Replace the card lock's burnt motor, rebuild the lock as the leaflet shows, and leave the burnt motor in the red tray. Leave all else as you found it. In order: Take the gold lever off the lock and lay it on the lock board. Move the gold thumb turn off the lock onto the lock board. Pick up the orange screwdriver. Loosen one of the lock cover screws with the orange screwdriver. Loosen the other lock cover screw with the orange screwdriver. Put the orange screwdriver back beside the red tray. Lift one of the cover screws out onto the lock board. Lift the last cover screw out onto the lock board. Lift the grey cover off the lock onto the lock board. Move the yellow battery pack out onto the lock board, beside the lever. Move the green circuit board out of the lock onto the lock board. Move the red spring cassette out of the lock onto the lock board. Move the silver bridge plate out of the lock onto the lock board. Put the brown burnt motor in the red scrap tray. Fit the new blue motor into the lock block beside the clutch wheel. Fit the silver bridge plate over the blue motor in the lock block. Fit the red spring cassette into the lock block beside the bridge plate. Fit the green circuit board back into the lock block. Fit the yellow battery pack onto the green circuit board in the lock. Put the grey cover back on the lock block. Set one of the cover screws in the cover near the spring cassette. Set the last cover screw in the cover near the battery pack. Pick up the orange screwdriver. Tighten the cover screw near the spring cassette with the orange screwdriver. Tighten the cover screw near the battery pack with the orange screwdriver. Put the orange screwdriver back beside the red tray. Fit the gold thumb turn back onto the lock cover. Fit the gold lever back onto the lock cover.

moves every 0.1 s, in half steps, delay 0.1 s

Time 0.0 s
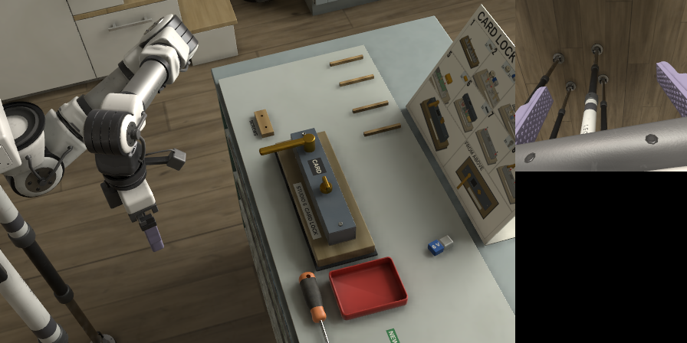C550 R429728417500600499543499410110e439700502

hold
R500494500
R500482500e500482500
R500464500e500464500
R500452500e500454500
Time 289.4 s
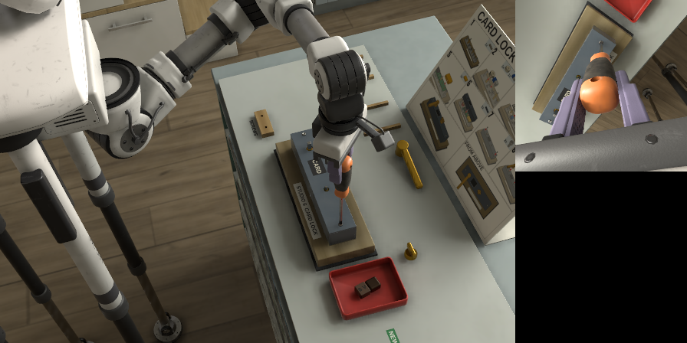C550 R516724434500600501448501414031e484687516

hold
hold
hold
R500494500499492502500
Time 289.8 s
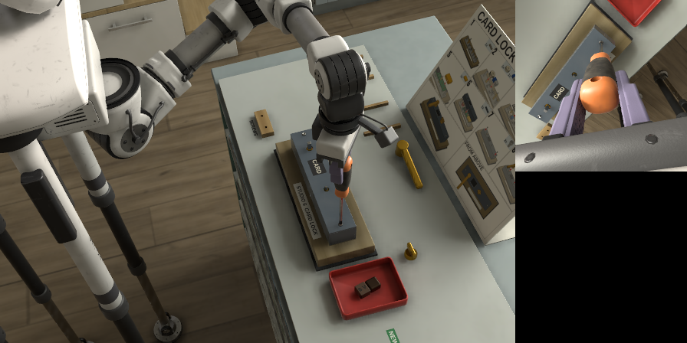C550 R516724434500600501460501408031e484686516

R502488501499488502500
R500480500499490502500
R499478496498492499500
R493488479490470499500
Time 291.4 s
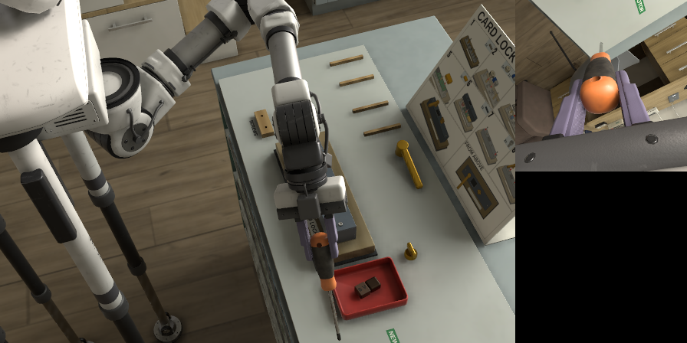C550 R505736394514580442599490510031e483687517

R489584472483472518500
R493580490492488508500
R496562499
R495542511508500502500
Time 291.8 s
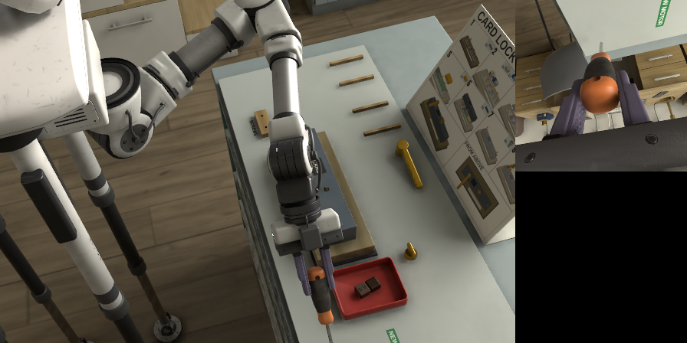C550 R503752390515577437597500523031e486692516

R495532524516500502500
R493530531522500504500
R495536534526500505500
R493538533528500506500
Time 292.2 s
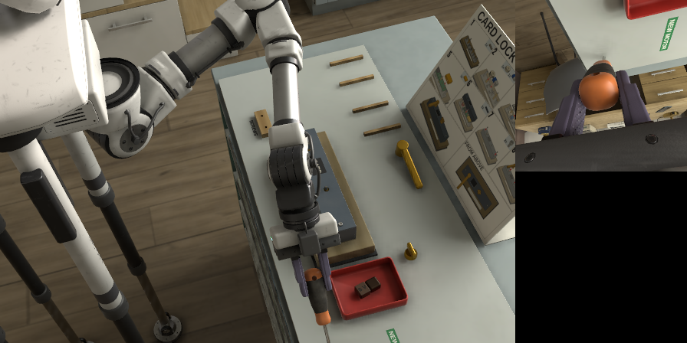C550 R502758395513584447597500523032e487690514

R493540533527500508500
R493540533528500506500
R494540529528500506500e515502475
R494542528528500506500e522522475
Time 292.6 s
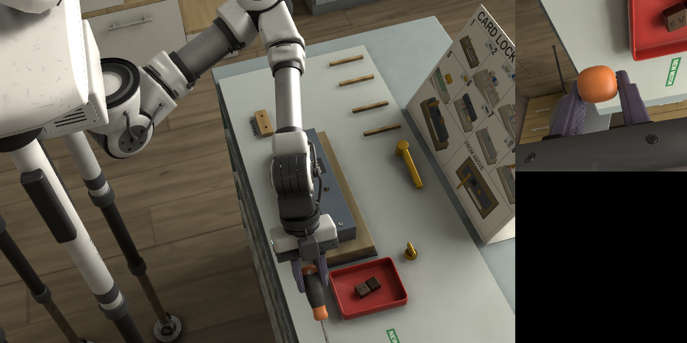C550 R501767402509593464597500523032e489688510

R493542525529500508500e525520472
R495542524528500506500e521502462
R494542521528500506500
R497542518528500506500
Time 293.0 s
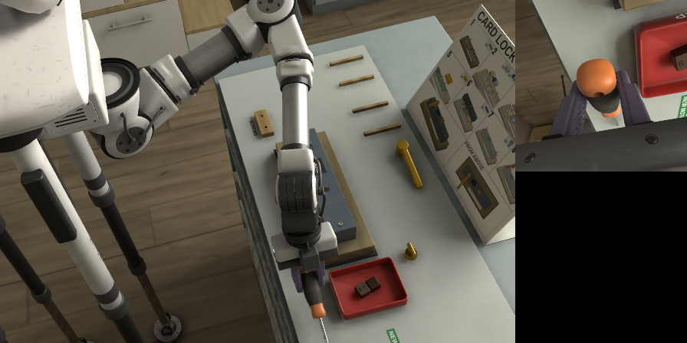C550 R499776407504598482597500523032e493691503

R498538516526500505500
R497532512520500503500
R498524508515500504500
R498518506513500504500
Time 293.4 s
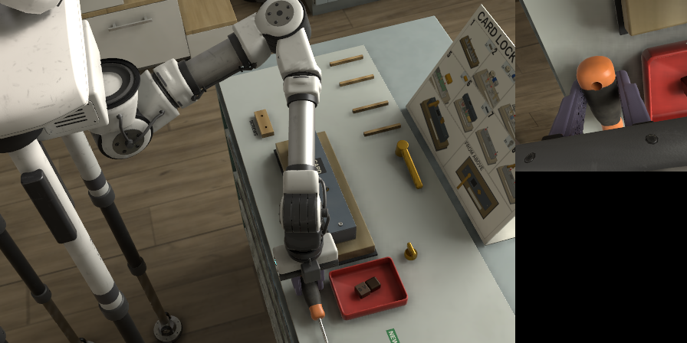C550 R499783409501600496597500523032e496691496

R499514504510500503500
hold
R499504502504500501500
hold
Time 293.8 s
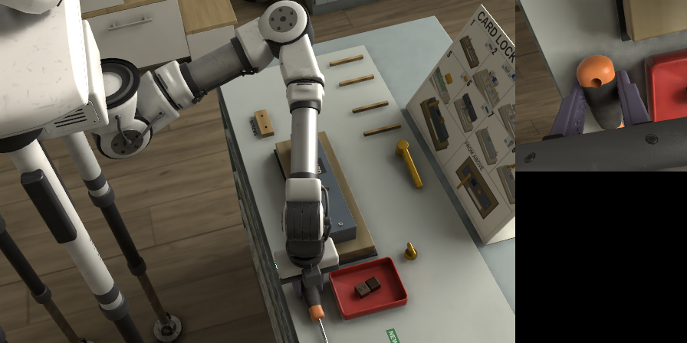C550 R499784410500600499597500523031e497692494

hold
R500500500502500501517
hold
hold
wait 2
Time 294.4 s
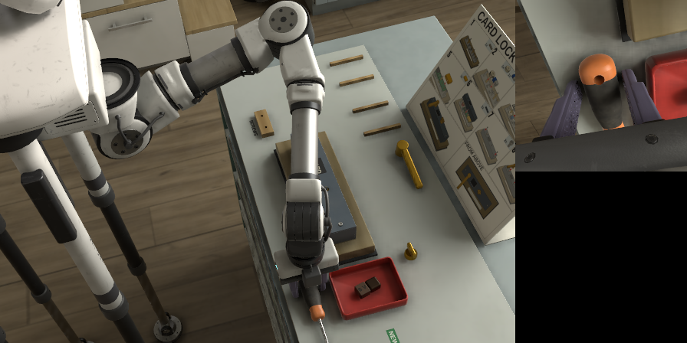C550 R499784410500600500597500523048e497692494

hold
hold
hold
R502464501
R508434502500500500494
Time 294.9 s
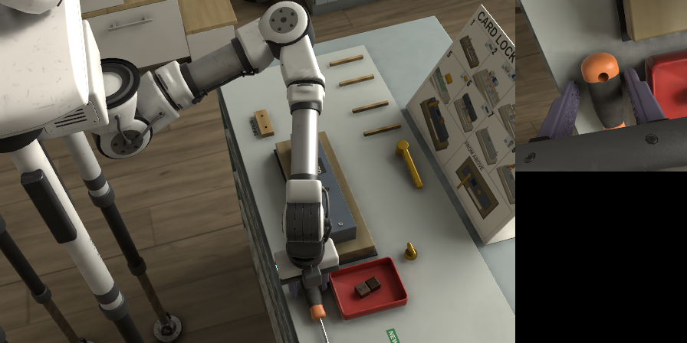C550 R499782410500600500597500523048e497690494

R538436513
R572460524500500500486
R597484533
R606500536500500500492
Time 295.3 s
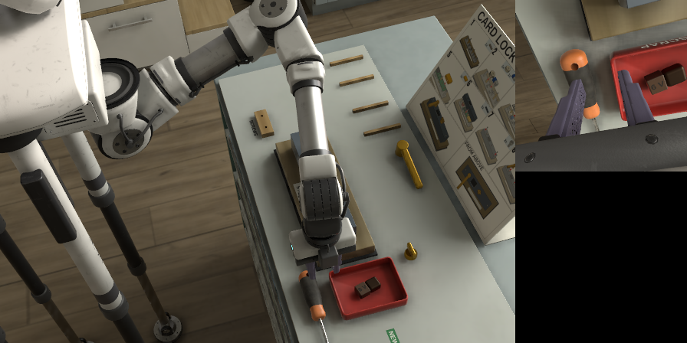C550 R512772414500600499597500523034e494687499

R610506537
R610506537
R608508537
R606508536
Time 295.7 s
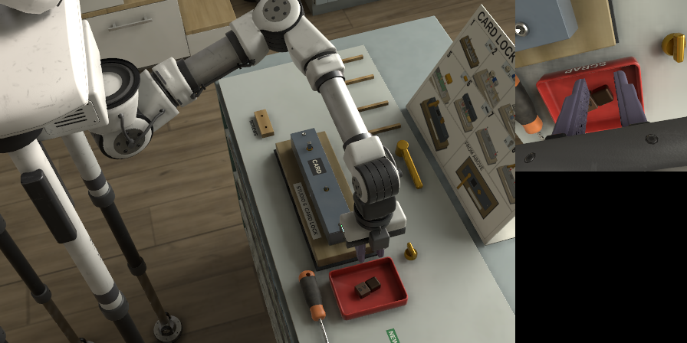C550 R535773422499600499597501523028e495693500

R595506531
R576504524502500499497
R544504512502500499497
R515502504501500498497
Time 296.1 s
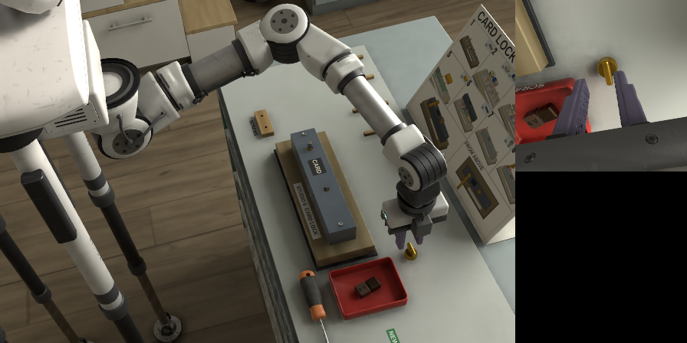C550 R551774427499600500597501523028e497697497

R502500501501500498497
hold
hold
hold
R499512498
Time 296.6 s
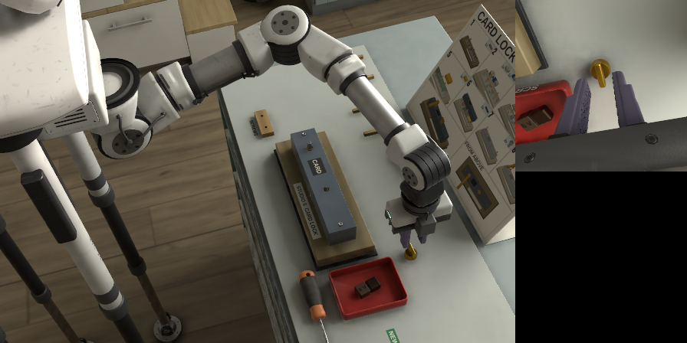C550 R551774427500600500597500523025e497697497

R499526496
R499534496
R501530498
R500522500
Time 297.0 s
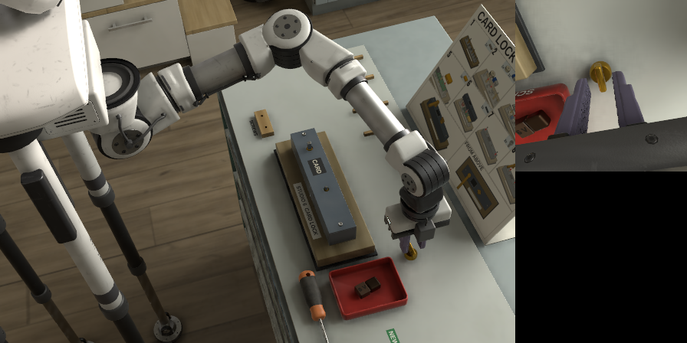C550 R551779427500600500597500523025e498699497

R499514502
hold
hold
R500500500500500500475
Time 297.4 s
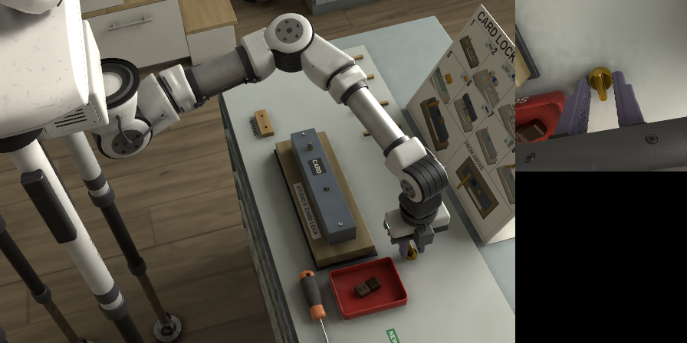C550 R551782427500600500597500524025e498701497

hold
hold
hold
hold
hold
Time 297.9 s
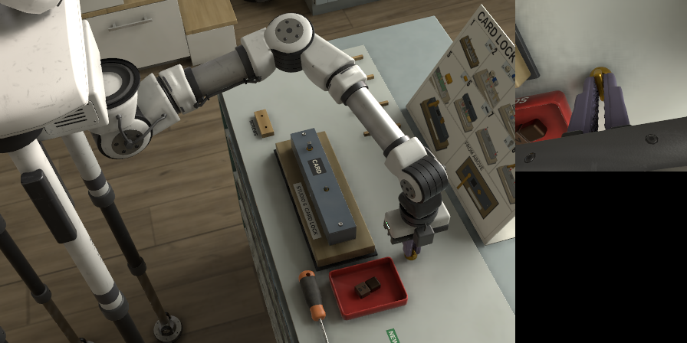C550 R551782427500600500597500523008e498701497

hold
hold
R500470500
R500438500
R497412503
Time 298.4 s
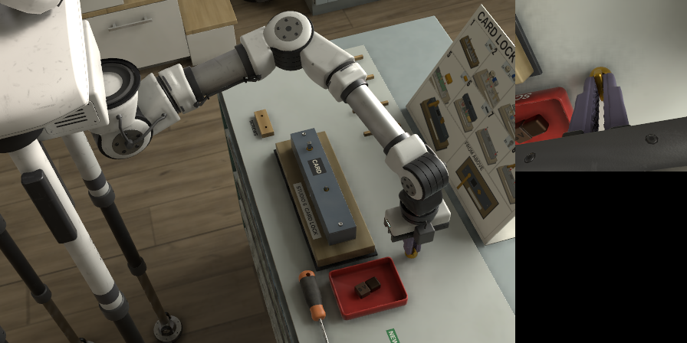C550 R551776427500600500597500524007e498698497

R487408511
R460430532
R431462553
R416480564499500502500
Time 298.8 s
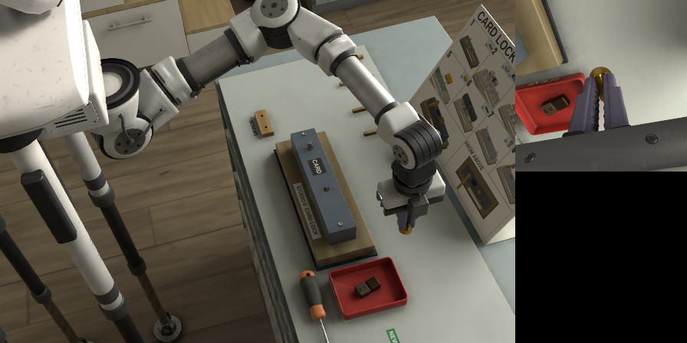C550 R543761433501600500597499523007e491688506

R413484565e444496588
R413486565e440506587
R415488566
R419490560
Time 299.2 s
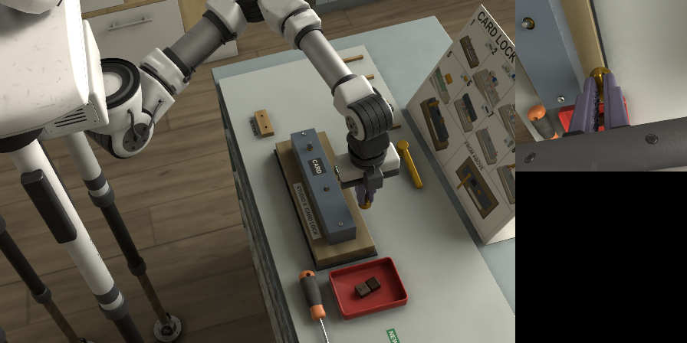C550 R525758447500600500597499523007e478686523

R425494554e442522567
R442500544e453532557
R460504532
R479504515
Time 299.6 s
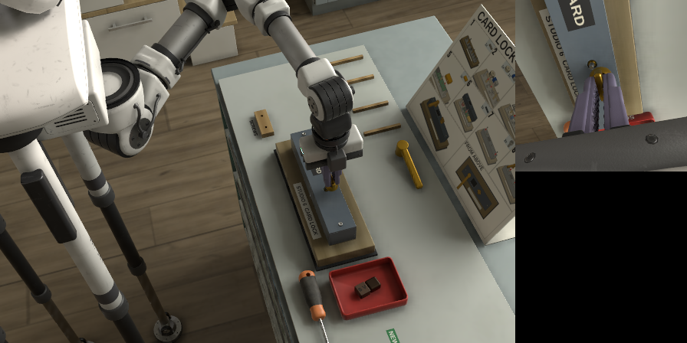C550 R512758457500600500597500523007e467689534

R493502504
hold
hold
R500500500498500499500
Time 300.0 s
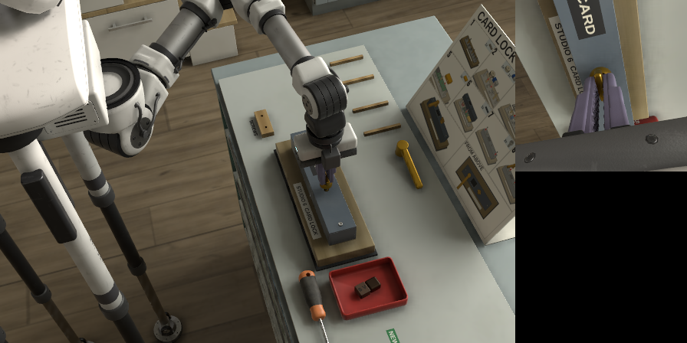C550 R511758458500600501597500523007e466689535

hold
R500504500
R501508498
R501510498
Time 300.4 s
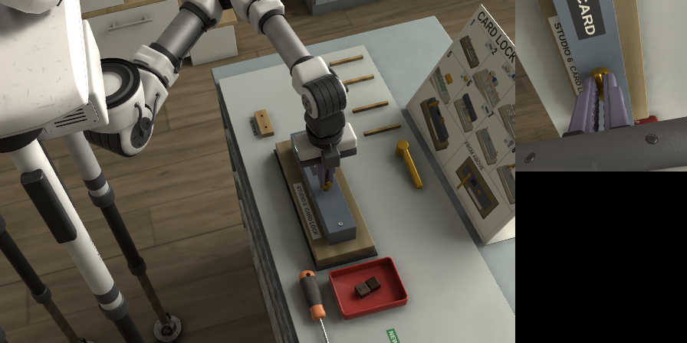C550 R511759458500600500597500523007e466690535

R500510500
R500512500
R500512500
R498512499
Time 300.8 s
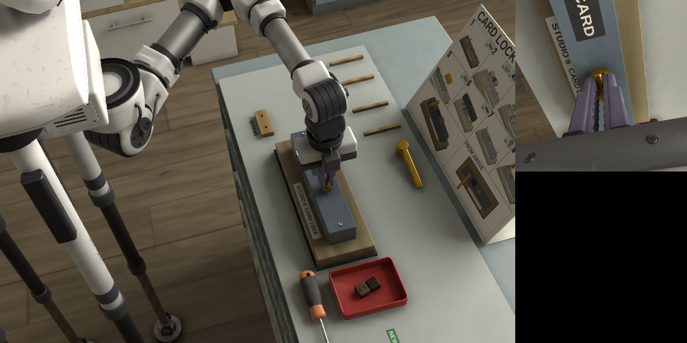C550 R512761457500600500597500523007e467691535

R498512499
R500514500
R500520500
hold
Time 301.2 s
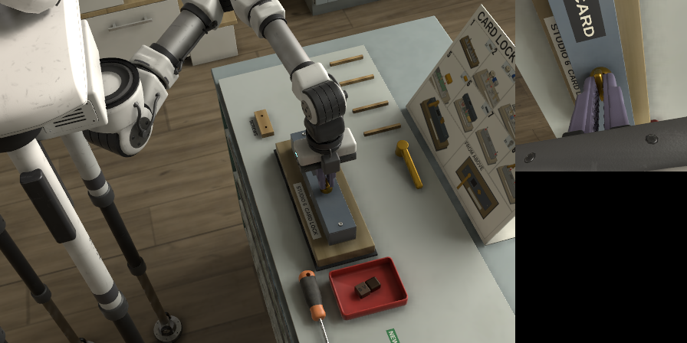C550 R511762457501600500597499523007e467691535

R500516500
R500508500
R500500500
R500498500
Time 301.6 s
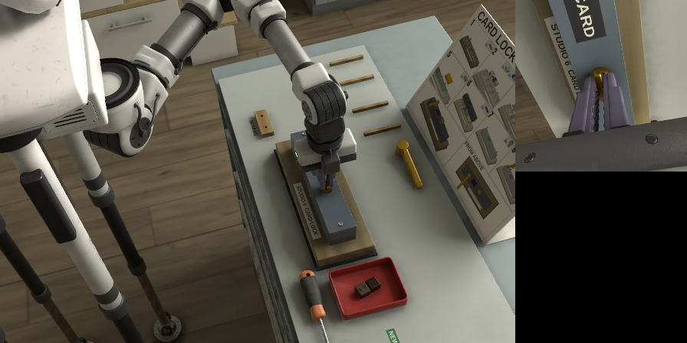C550 R511762457500600500597500523007e467691535

hold
hold
R500498500500500500519
R500500500
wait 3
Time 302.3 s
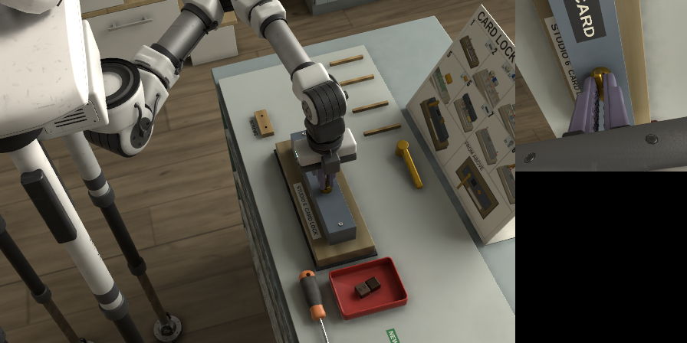C550 R511762457500600500597500523014e467691535

hold
hold
hold
R501472502
R510448509500500500505
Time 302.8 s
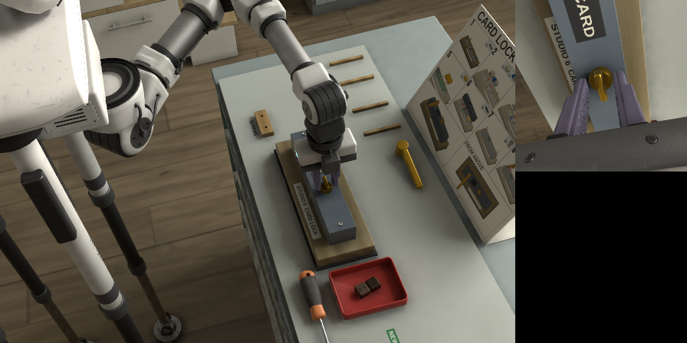C550 R511762457500600500597500523026e466690535

R536464529504498501500
R561500550508500502510
R573524560510500503500
R574532562510500503513
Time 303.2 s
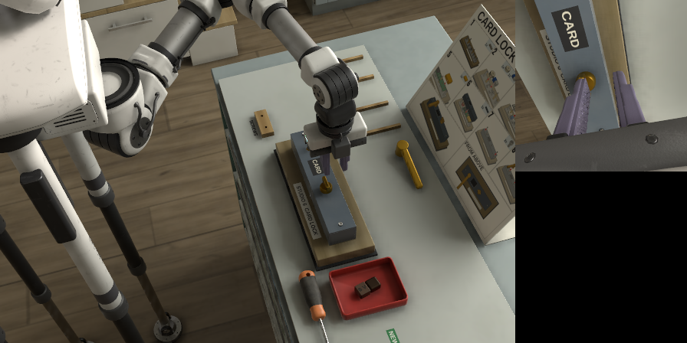C550 R520757465499600503597500523035e467690535

R574534562510500503500
R573534564510500501503
R574534562510500501500
R574534562510500501500
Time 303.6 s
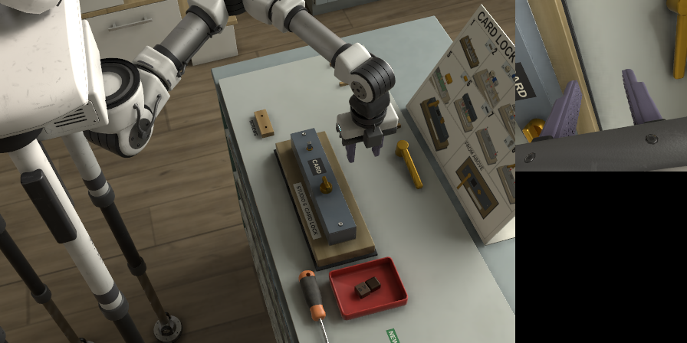C550 R534763477497600509597501524044e471693533

R574534562510500501500
R572534562510500501500
R564530553510500501500
R551524541508502500500
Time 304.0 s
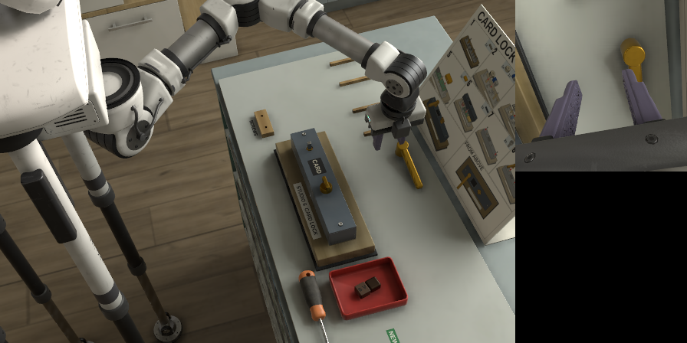C550 R551770491495599516597501524044e479699527

R529512523
R510504509
hold
hold
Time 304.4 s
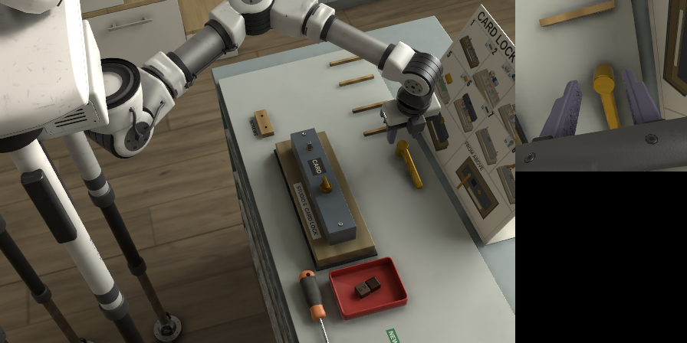C550 R556773496495598519597500524044e480700526

R501520496
R501538496
R501546496
R500540500
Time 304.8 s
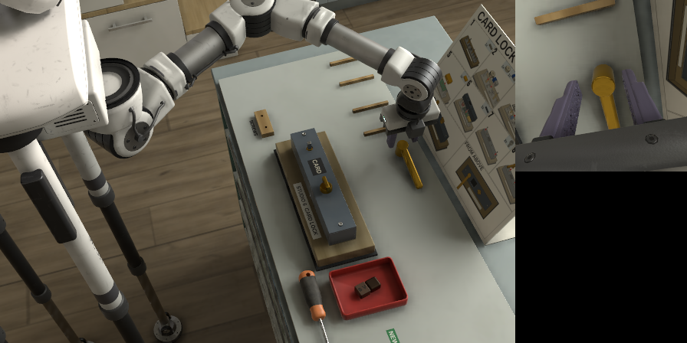C550 R557778495495598519597500524044e481703525

R500528500
R500518500
R500508500
hold
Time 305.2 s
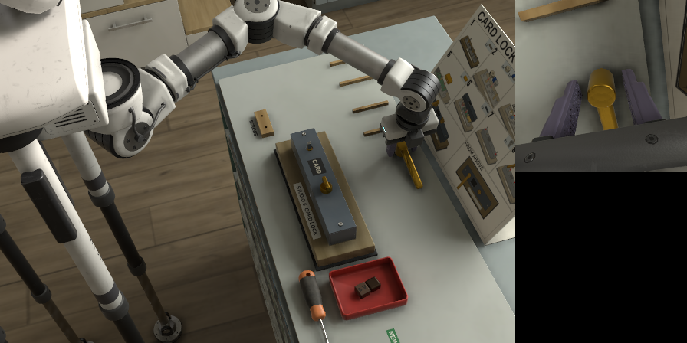C550 R557783495495598519597500524044e482705525

R500500500
R500500500500500500472
hold
hold
hold
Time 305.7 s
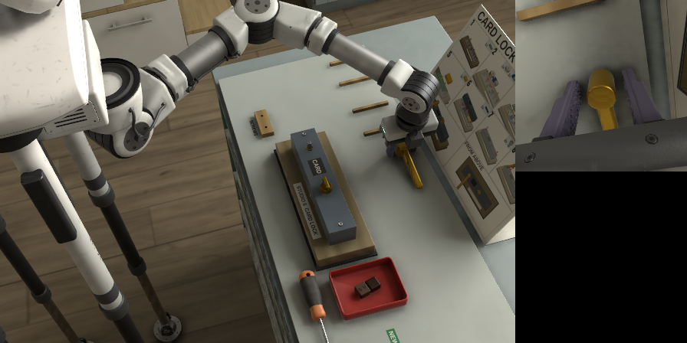C550 R557784495495598519597500524043e482706525

hold
hold
hold
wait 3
R500470500
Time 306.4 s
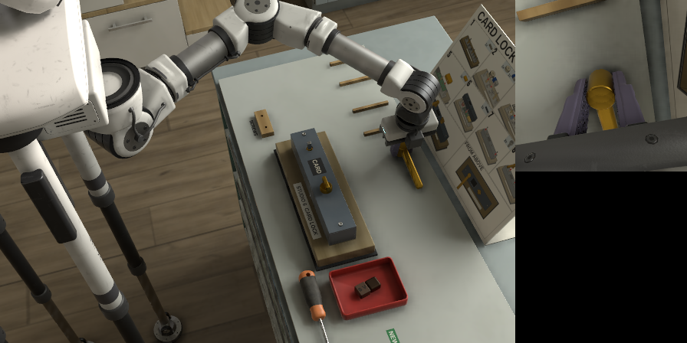C550 R557784495495598519597500524025e482706525

R500436500
R492410500499506502500
R476408497497518503500
R443432490492548508500
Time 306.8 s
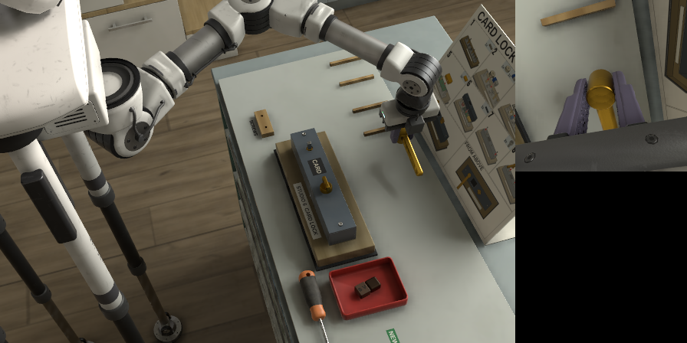C550 R554767495496598519598501517025e478697527

R409462485486576513500
R393478482484590512500
R391482482482592512500e419502560
R389482479485592510500e420510555
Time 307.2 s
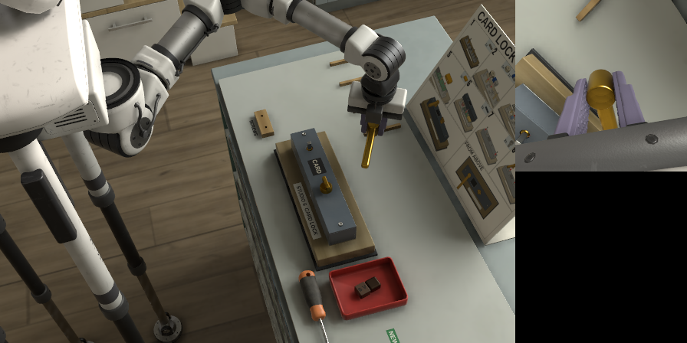C550 R536761492498599512594506465025e467693536

R391482480485592508500
R395484481486588506500
R405490484486582504500
R425498487489566501500
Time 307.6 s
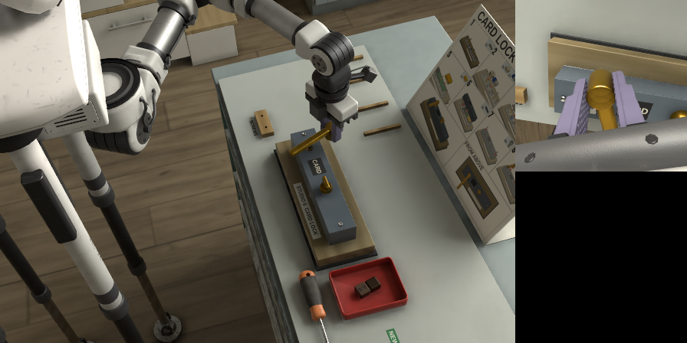C550 R512758488500600503546503411025e446696548

R446504491492546500500
R472504494496524501500
R490502497
hold
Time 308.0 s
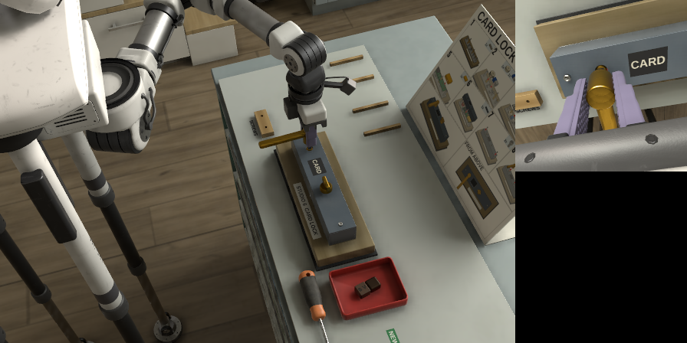C550 R504758487500600499526499403025e440699551

hold
R500500500500502500500
R500504500502506501500
R500506500502506501500
R500506500
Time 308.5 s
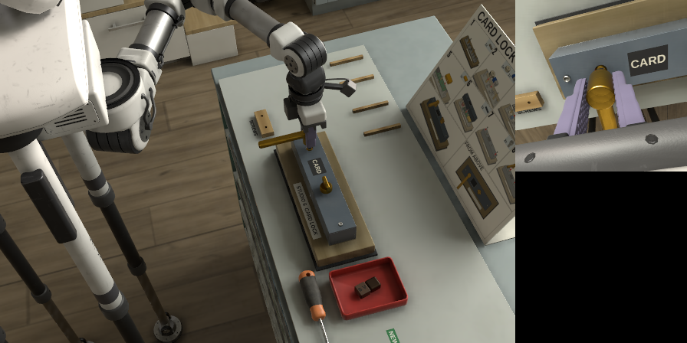C550 R504759487500600500523500403025e441699551

R500504500
R500504500
R500504500
R500506500
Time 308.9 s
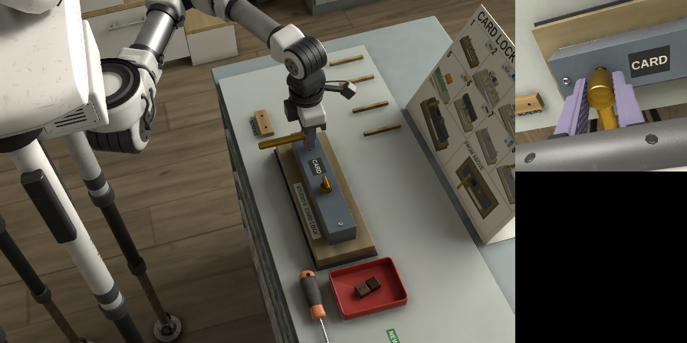C550 R504760487500600500523500403025e441700551

R500506500
R500506500
R500508500
R498510499
